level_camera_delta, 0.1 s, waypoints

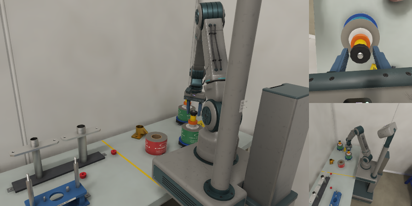R 233 452 1165, 1 100 0, -87 1 50, 52. Base. Camera 654, 1 33 94, 100 -4 0

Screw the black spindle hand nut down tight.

R500499500499444500500 B500500500
